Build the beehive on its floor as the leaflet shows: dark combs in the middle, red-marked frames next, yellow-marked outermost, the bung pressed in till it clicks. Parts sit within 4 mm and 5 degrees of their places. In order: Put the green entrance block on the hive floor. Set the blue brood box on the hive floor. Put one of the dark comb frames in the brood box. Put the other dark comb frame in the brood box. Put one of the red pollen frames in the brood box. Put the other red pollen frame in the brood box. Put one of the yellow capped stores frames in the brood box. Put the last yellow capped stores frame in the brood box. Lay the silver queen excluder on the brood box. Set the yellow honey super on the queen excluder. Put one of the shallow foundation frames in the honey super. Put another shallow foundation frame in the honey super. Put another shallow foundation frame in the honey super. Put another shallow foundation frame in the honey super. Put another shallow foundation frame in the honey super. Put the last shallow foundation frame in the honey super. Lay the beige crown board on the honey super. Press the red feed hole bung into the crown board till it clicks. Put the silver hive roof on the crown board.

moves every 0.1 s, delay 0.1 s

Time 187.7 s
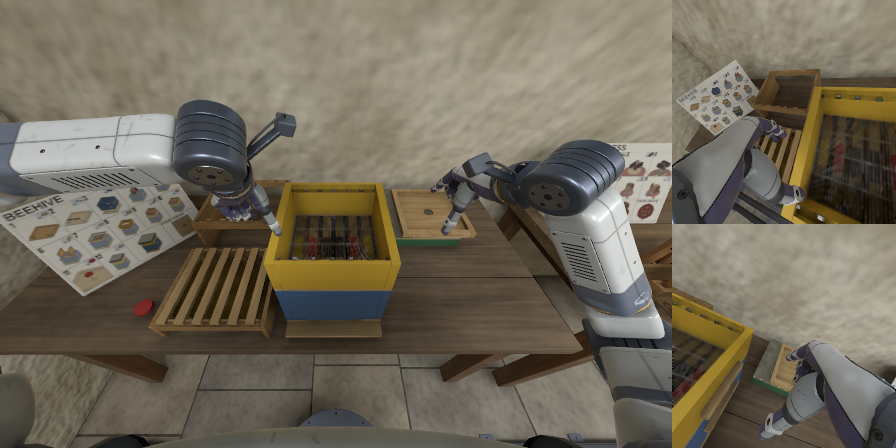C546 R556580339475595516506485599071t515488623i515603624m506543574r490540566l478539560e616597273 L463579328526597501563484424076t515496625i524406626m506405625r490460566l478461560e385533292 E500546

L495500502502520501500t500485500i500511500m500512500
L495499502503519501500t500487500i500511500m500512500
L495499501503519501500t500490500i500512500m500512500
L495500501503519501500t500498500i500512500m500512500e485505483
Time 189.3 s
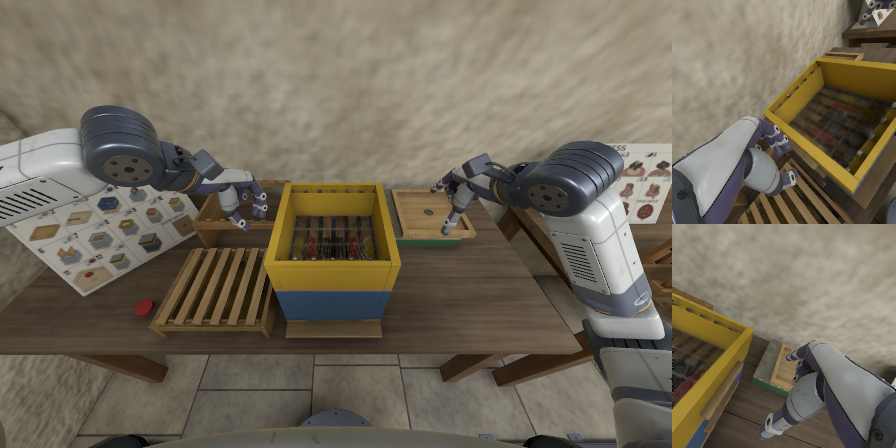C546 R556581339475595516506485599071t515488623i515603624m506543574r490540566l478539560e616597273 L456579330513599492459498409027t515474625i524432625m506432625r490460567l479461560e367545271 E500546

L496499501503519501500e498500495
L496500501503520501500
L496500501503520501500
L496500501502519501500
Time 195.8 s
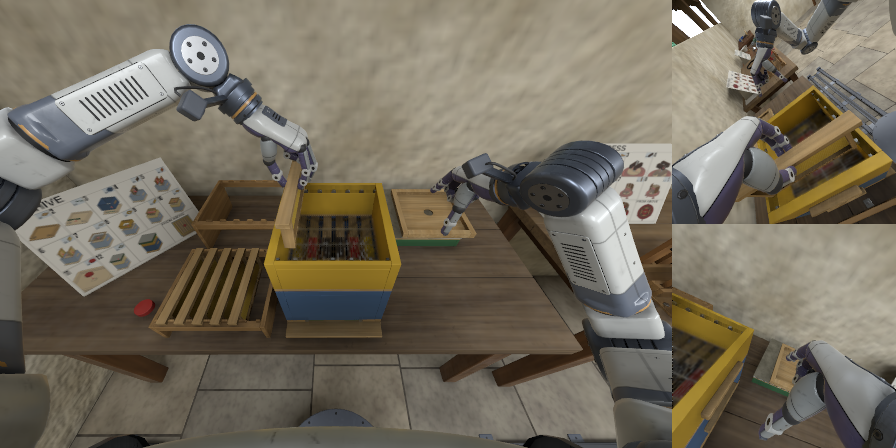C546 R556581339475595516506485599071t515488623i515603624m506543574r490540566l478539560e616597273 L477565342500600500400500500019t515470624i524436625m507435625r490457556l478458551e390539298 E500546

L499513499
L499518499
L499520500
L499524500
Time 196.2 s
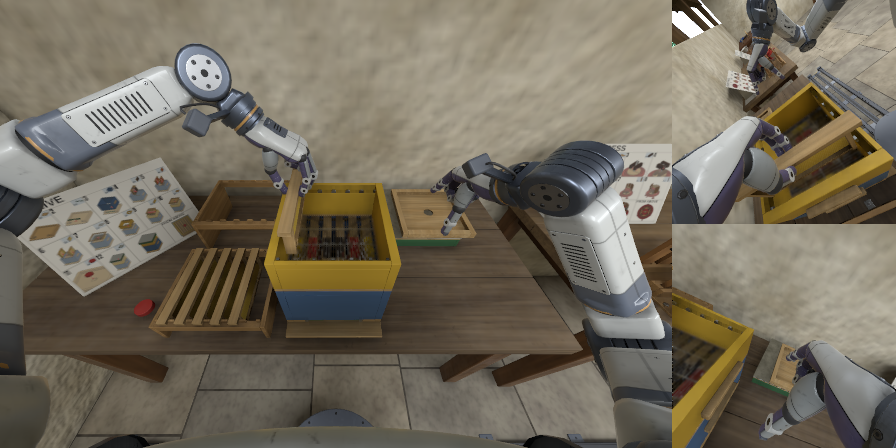C546 R556581339475595516506485599071t515488623i515603624m506543574r490540566l478539560e616597273 L477570341501600501400501500019t515470624i524436625m507435625r490457556l478458551e389541297 E500546

L498528500
L496531500
L496530500e493512495
L497524500e495506496
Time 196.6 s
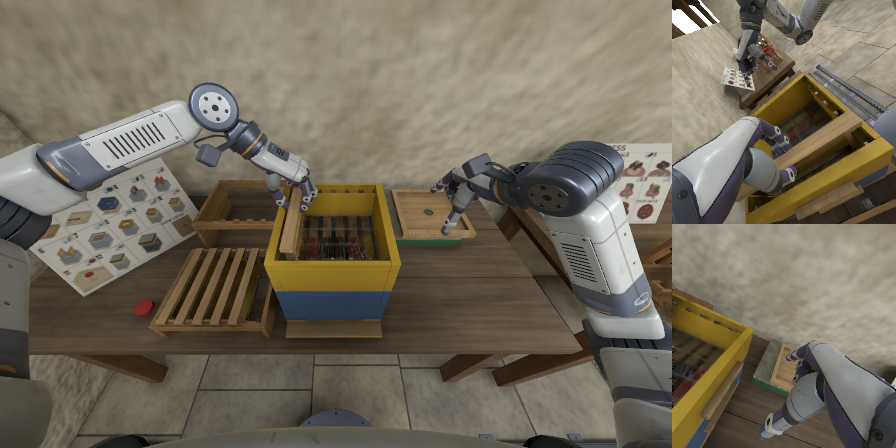C546 R556581339475595516506485599071t515488623i515603624m506543574r490540566l478539560e616597273 L476583342501600501400501500019t515470624i524436625m507435625r490457556l478458551e387547297 E500546

L499516500e496505497
L500507500
hold
hold
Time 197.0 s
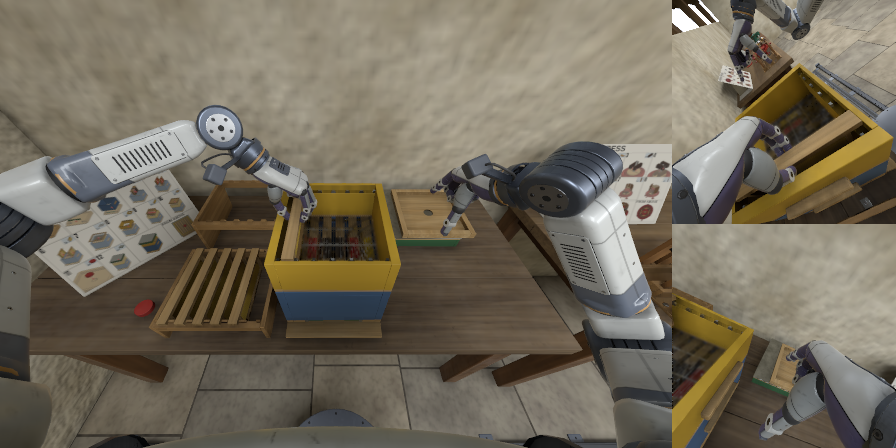C546 R556581339475595516506485599071t515488623i515603624m506543574r490540566l478539560e616597273 L475589341501600501400501500019t515470624i524436625m507435625r490457556l478458551e386550296 E500546

L500500500
hold
L500500500500500501500t501492498i500504499m500504499
L500500501499500503500t499500500i500501500m500501500
L501499501499499507500t500502500i500498500m500498500
L501498501500499511500t500503500i500498500m500498500
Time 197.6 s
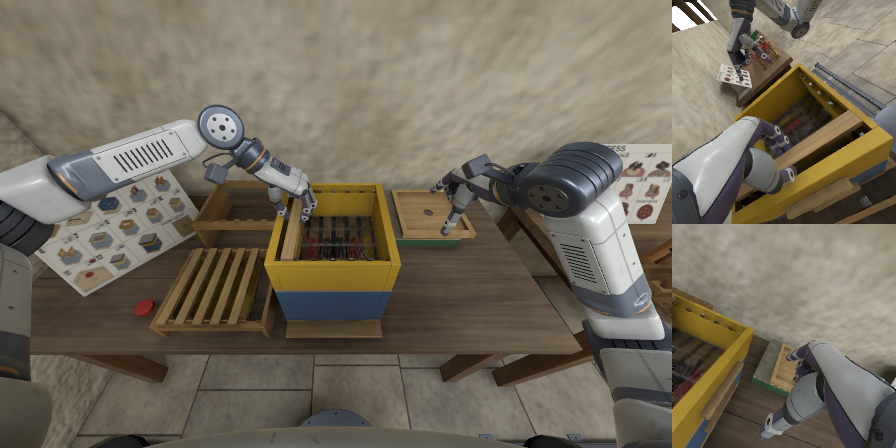C546 R556581339475595516506485599071t515488623i515603624m506543574r490540566l478539560e616597273 L475589342499600500400499501020t516470624i524435626m507435625r490457556l478458551e387549296 E500546

L501497501500500513500
L501496500500500513500
L500498500500500511500
L498499500500500508500
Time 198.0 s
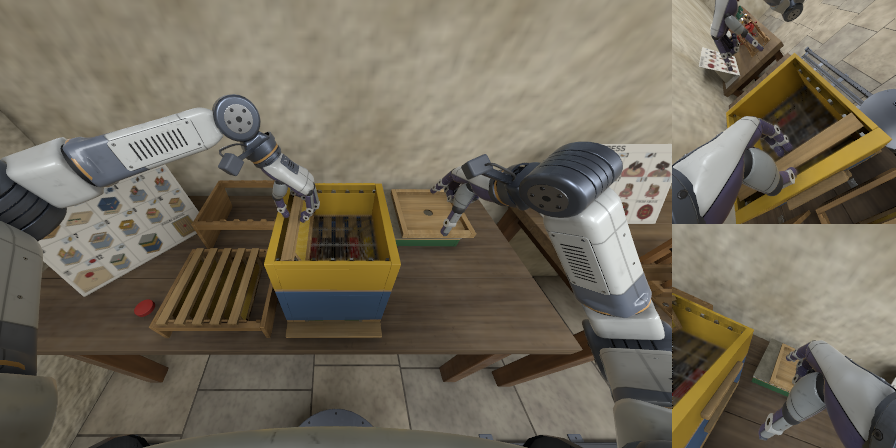C546 R556581339475595516506485599071t515488623i515603624m506543574r490540566l478539560e616597273 L475588342482598500402482500024t515472624i524433626m507433625r490457556l478458551e392544300 E500546

L497501500500500505500t500501500r500502504l501502502
L497501500r500501503l501502503
L497501500r500501503l501502503
L498500499t500501501i500499500r500501506l500501505
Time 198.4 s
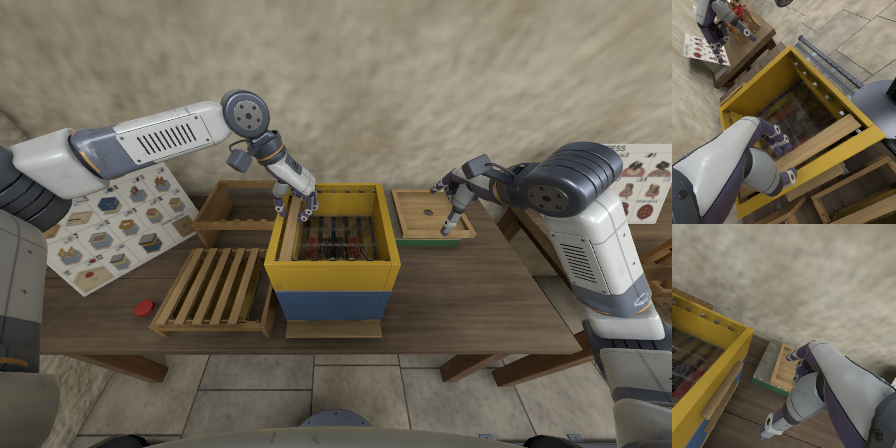C546 R556581339475595516506485599071t515488623i515603624m506543574r490540566l478539560e616597272 L474588342474597500403474500025t515473624i524433626m507433625r490458559l479460553e394542302 E500546

L499498499500501499500r500501505
L498494500500500497500t500501500r500501504
L497488500500500496500r500500502l500500502
L496482500500500497500e494492494
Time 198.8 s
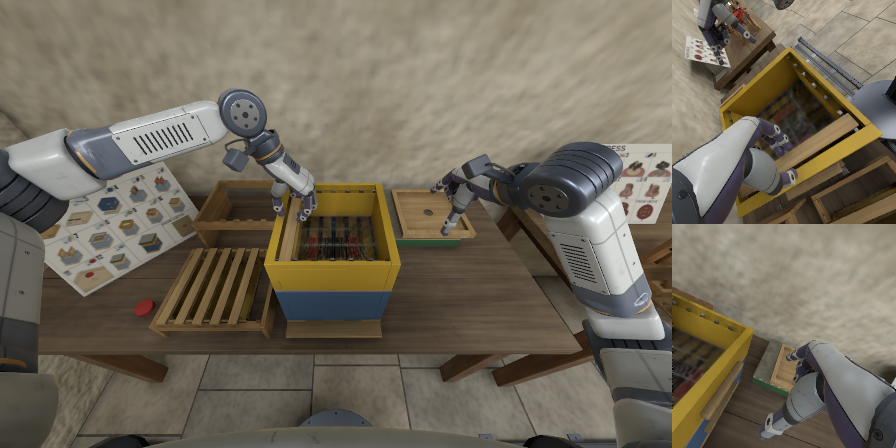C546 R556581339475595516506485599071t515488623i515603624m506543574r490540566l478539560e616597272 L473587342476597500403476500027t515474625i524432626m507432625r490460564l478461558e393542301 E500546

L488480497500500496500r500500501
L475484494500500494500
L460493490500500491500
L449502488500500488500
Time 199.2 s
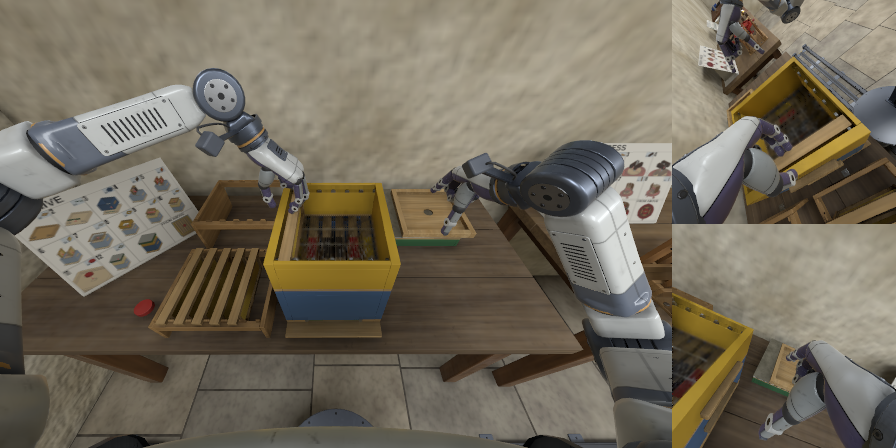C546 R556581339475595516506485599071t515488623i515603624m506543574r490540566l478539560e615597273 L468579341483598500402483500027t515474624i524432626m507432625r490460566l478461559e387540296 E500546

L448514488499500489500
L454528490499500491500e469520461
L466540493500500494500e477517467
L477549494
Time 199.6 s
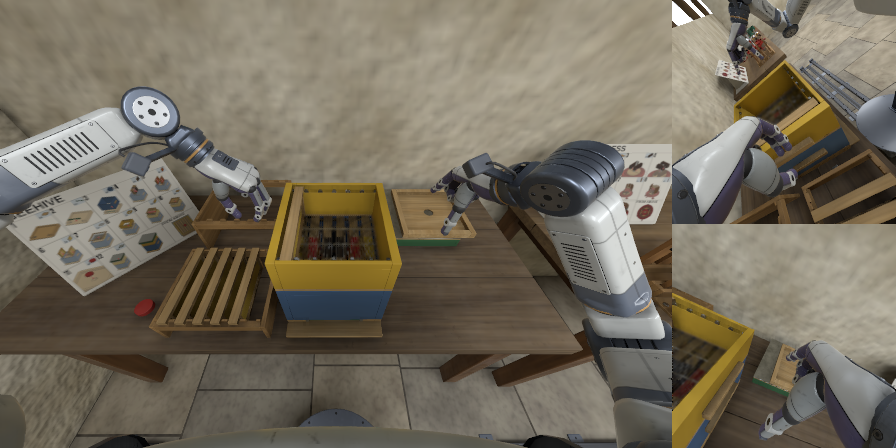C546 R556580339475595516506485599071t515488623i515603624m506543574r490540566l478539560e616597273 L449584336498600500400498500027t515474624i524432626m507432625r490460566l478461559e373549280 E500546

L483553496
L485555497
L485555497
L485554496e497514492
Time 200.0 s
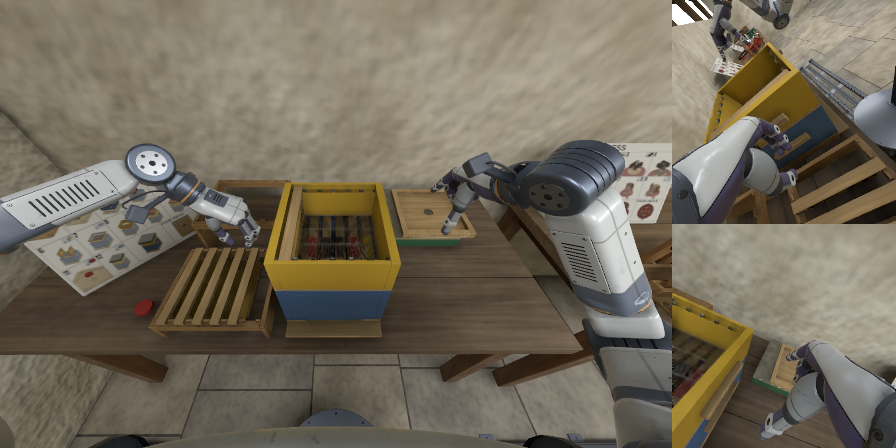C546 R556580339475595516506485599071t515488623i515603624m506543574r490540566l478539560e616597273 L441603334500600500400500500027t515474624i524432626m507432625r490460566l478461559e368556272 E500546

L485554496e498511494
L486554497
L489552497
L494547498
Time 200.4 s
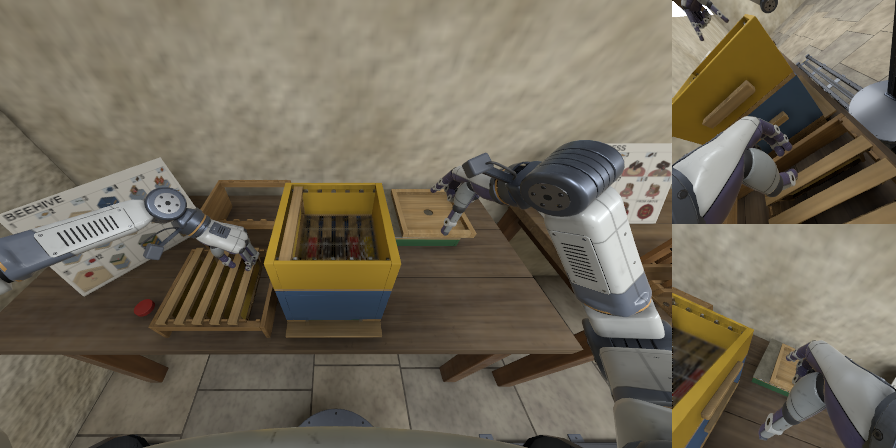C546 R556580339475595516506485599071t515488623i515603624m506543574r490540566l478539560e616597273 L434629333500600500400500500027t515474624i524432626m507432625r490460566l478461559e367562270 E500546

L497537499
L499525500
L500514500
hold
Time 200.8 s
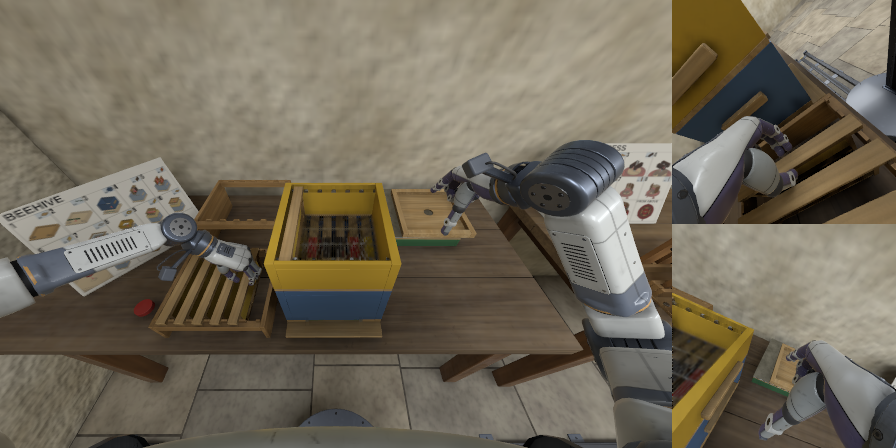C546 R556581339475595516506485599071t515488623i515603624m506543574r490540566l478539560e616597273 L432644332500600500400500500027t515474624i524432626m507432625r490460566l478461559e368568271 E500546

L500501500
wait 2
Lt500496500i500506500m500505500
L500499500
Lt500496500i500506500m500505500
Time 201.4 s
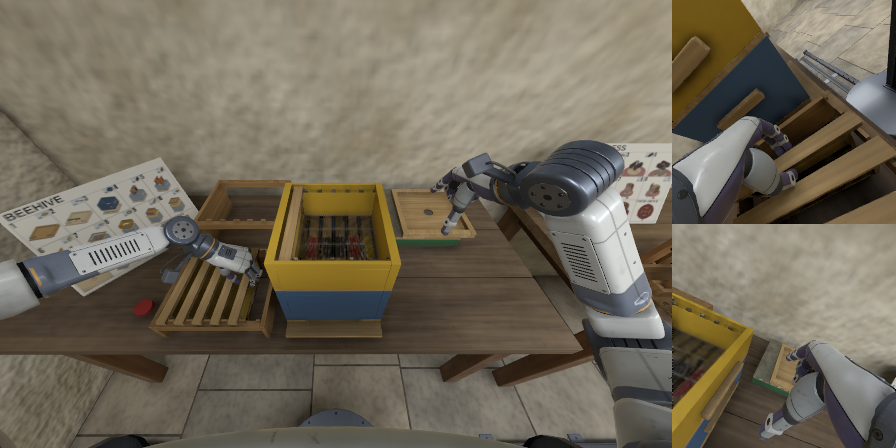C546 R556581339475595516506485599071t515488623i515603624m506543574r490540566l478539560e616597273 L432646332500600500400500500025t515474624i524433626m507434625r490460566l478461559e369568271 E500546

Lt500498499i499502499m499502499
Lt501491498i499505498m499504498r500500499l501500499
L500498500t501485496i499507498m499507497r500500497l501500497
L500489500t501483495i499508498m500508497
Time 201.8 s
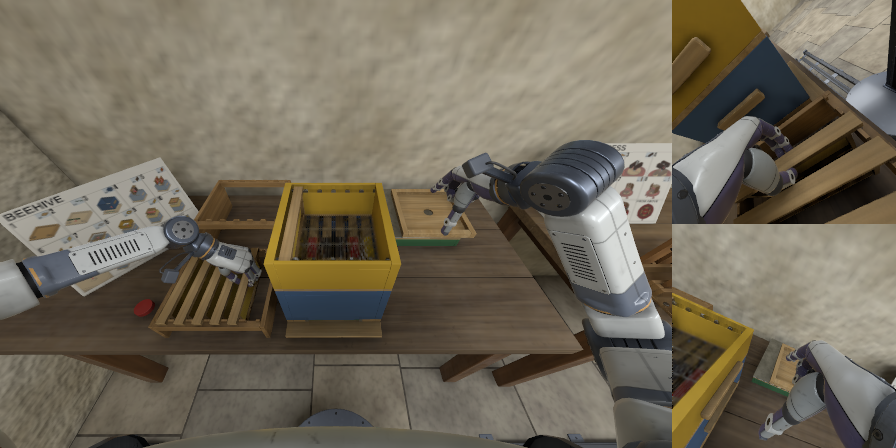C546 R556581339475595516506485599071t515488623i515603624m506543574r490540566l478539560e616597273 L432646332500600500400500500021t515472624i524437625m506436625r490460565l479461559e369568271 E500546

L500478500t501483495i499509497m500508497r500500497l501500497
L500464501r500500497l501499497e495484496
L500454500m499509497
L501446500t502483495r500500497l500500498
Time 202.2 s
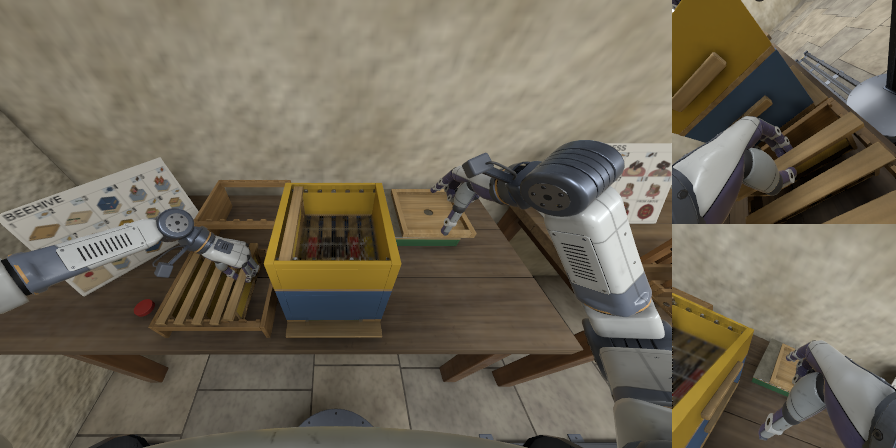C546 R556580339475595516506485599071t515488623i515603624m506543574r490540566l478539560e616597273 L432637332500600501400500500019t515471624i524437625m507437625r490460561l479461555e367565270 E500546

L502445500499500500500l500500498
L504445501r500499497
L507446502
L512447502l500499499e502483507
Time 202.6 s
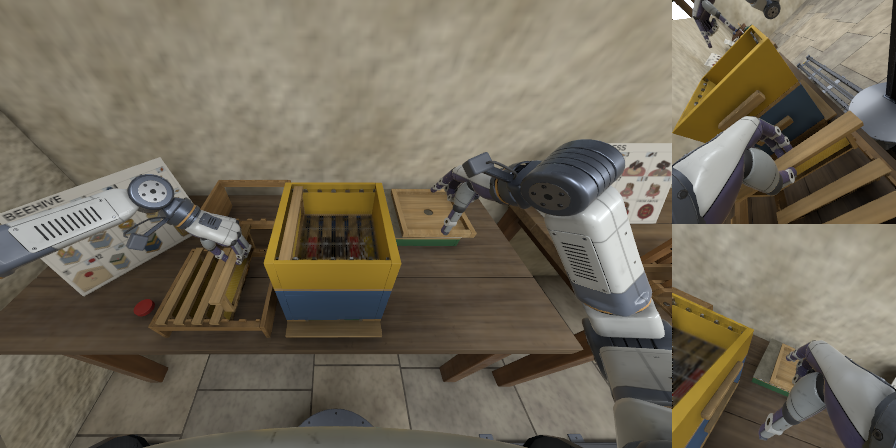C546 R556580339475595516506485599071t515488623i515603624m506543574r490540566l478539560e616597273 L433615332500600500400500500019t515471624i524437625m506437625r490460558l479460553e366558268 E500546

L515447503
L516447503r499499499
L516448503
L516447503r500499499l500499499
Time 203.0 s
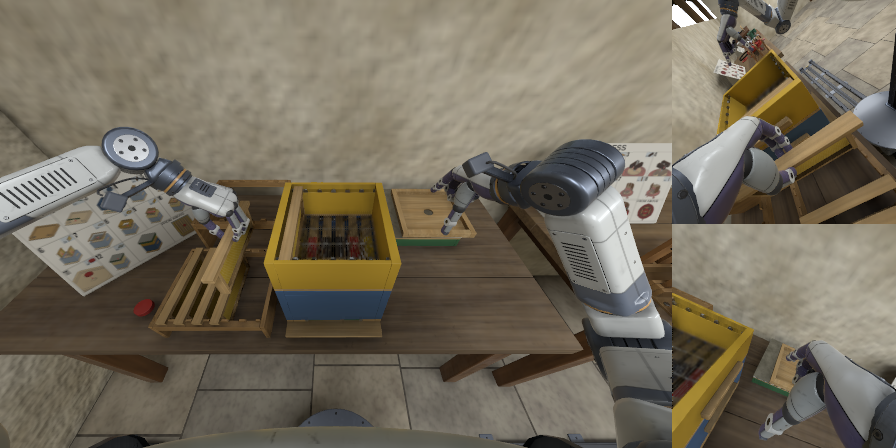C546 R556580339475595516506485599071t515488623i515603624m506543574r490540566l478539560e616597273 L438593333500600500400500500019t515471624i524437625m506437625r490459557l479459552e367552271 E500546

L517448504e510481516
L523451505e514478520
L530457506
L541471508
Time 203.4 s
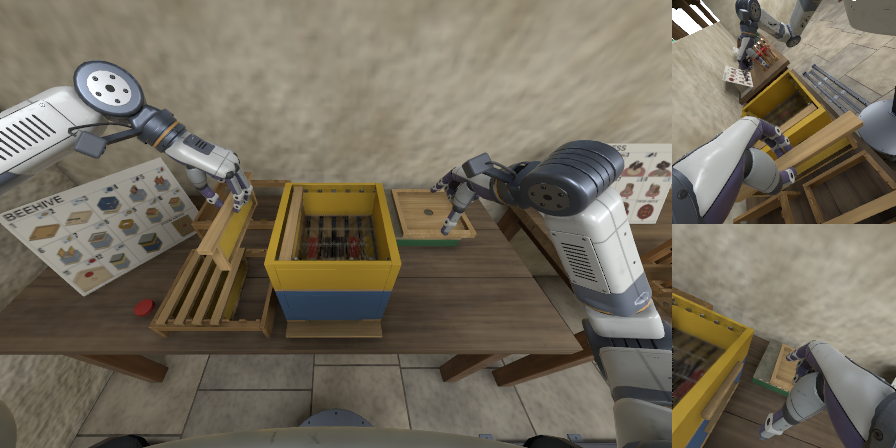C546 R556580339475595516506485599071t515488623i515603624m506543574r490540566l478539560e616597273 L446571335500600500400500500019t515471624i524437625m506437625r490458556l478458551e372545278 E500546

L548484509
L553494510
L553498510e531490529
L550500509e531490526
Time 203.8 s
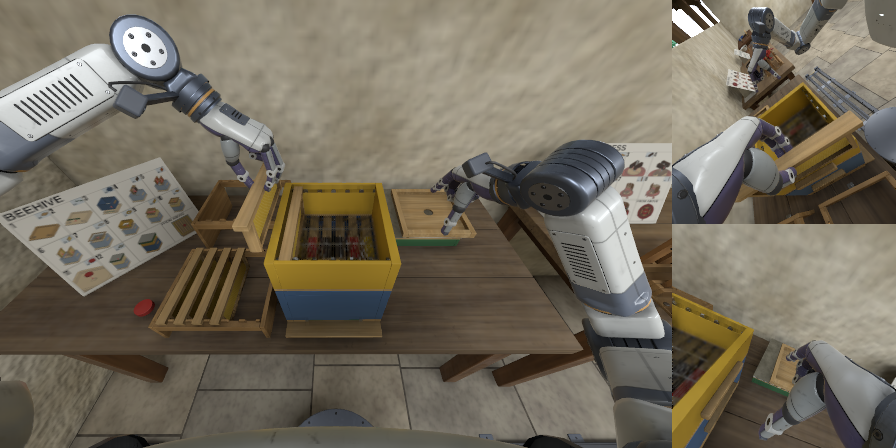C546 R556580339475595516506485599071t515488623i515603624m506543574r490540566l478539560e616597273 L465563338500600500400500500019t515471624i524437625m506437625r490458556l478458551e383539291 E500546

L544500508e529492522
L532504506
R500500500 L517507504
L506506502
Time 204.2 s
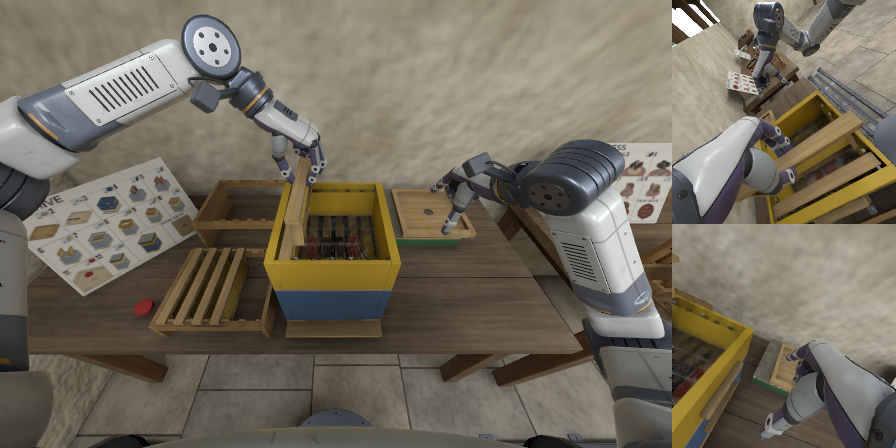C546 R556580339475595516506485599071t515488623i515603624m506543574r490540566l478539560e615596273 L483563342499600500400499500019t515471624i524437625m506437625r490458556l478458551e394536301 E500546

L501502500
hold
hold
hold
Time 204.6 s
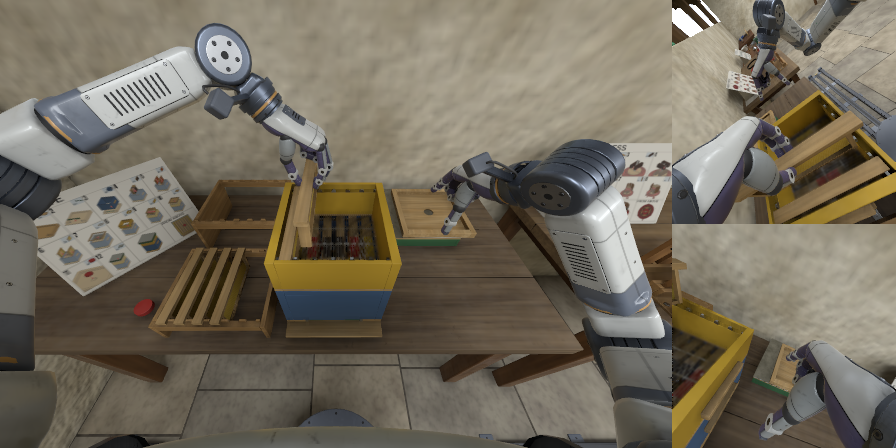C546 R556580339475595516506485599071t515488623i515603624m506543574r490540566l478539560e616596273 L485565342500600500400500500019t515471624i524437625m506437625r490458556l478458551e396537301 E500546

L500504499502500501500
L501509497503499501500
L501515497503499501500
L500518499
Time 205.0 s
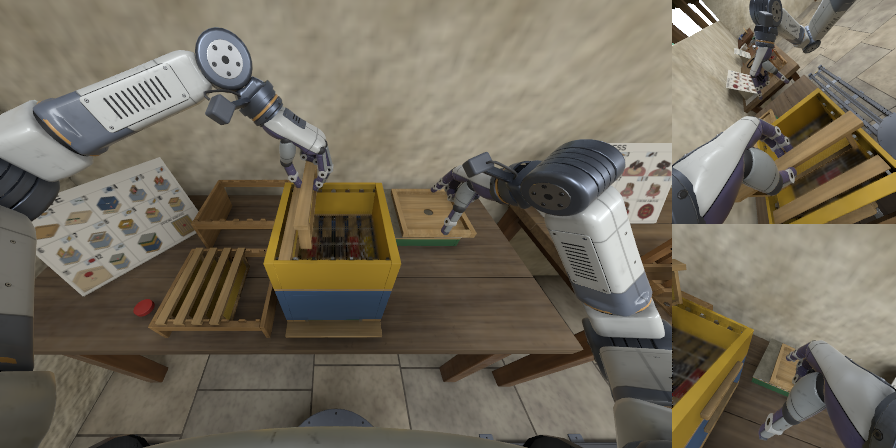C546 R556580339475595516506485599071t515488623i515603624m506543574r490540566l478539560e616596273 L485566342499600502400499500019t515471624i524437625m506437625r490458556l478458551e395537301 E500546

L499522500
L498525501e496510499
L497530500e495510498
L496532500
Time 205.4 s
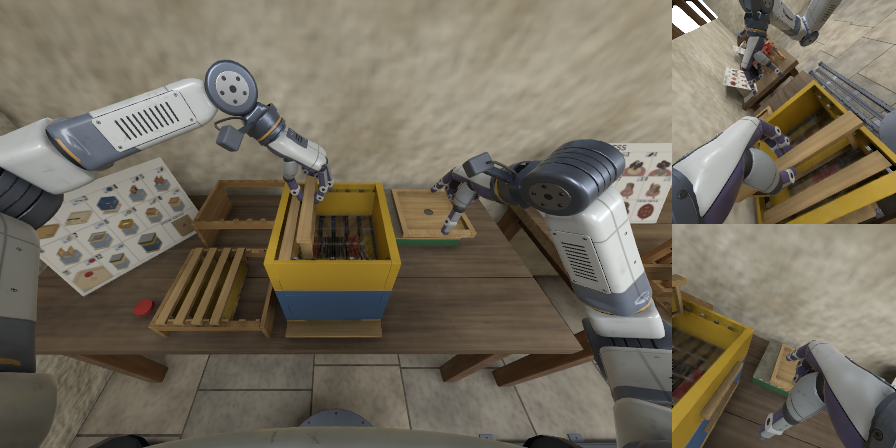C546 R556580339475595516506485599071t515488623i515603624m506543574r490540566l478539560e616597273 L485575341498600503400499499019t515471624i524437625m506437625r490458556l478458551e393541301 E500546

L497528499
L499520500
L499515500
L500512500
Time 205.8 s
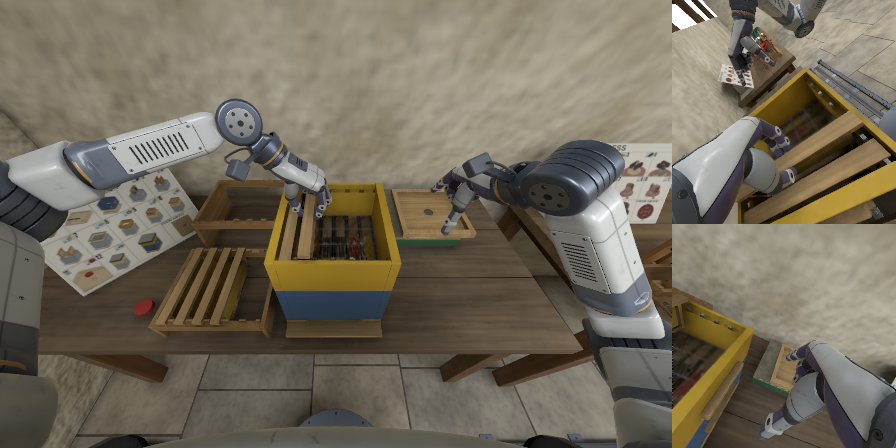C546 R556580339475595516506485599071t515488623i515603624m506543574r490540566l478539560e616597273 L484587341499600503400499499019t515471624i524437625m506437625r490458556l478458551e392546300 E500546

L500507500
hold
L500500500
hold
